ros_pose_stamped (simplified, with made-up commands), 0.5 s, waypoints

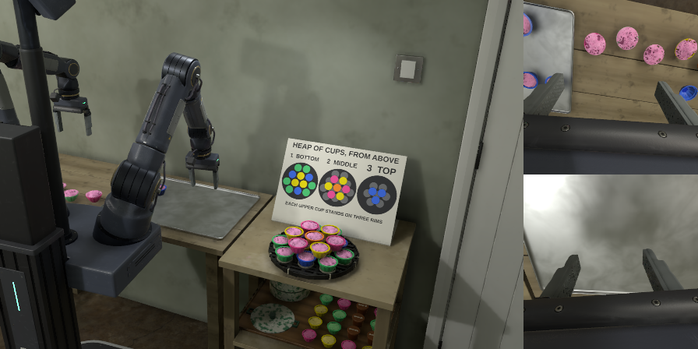R 486 -217 858, 14 1 -99, -8 100 0, 75. L 410 252 1031, 0 0 -100, 0 100 0, 110. Base. Camera -1058 -902 1644, 87 27 -41, 30 -95 2
right_pose: {position: {x: 0.4862, y: -0.2167, z: 0.8579}, orientation: {x: -0.040, y: 0.997, z: 0.002, w: 0.071}}
right_gripper: {position: 0.0749}
left_pose: {position: {x: 0.4104, y: 0.2516, z: 1.0310}, orientation: {x: 0.000, y: -1.000, z: 0.000, w: 0.001}}
left_gripper: {position: 0.1100}
base: {forward: 0.0000, left: 0.0000, turn_left: 0.000}

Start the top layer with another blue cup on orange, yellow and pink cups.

right_pose: {position: {x: 0.5281, y: -0.0251, z: 0.8488}, orientation: {x: -0.176, y: 0.981, z: 0.013, w: 0.079}}
left_pose: {position: {x: 0.4105, y: 0.2520, z: 1.0309}, orientation: {x: 0.000, y: -1.000, z: 0.000, w: 0.000}}
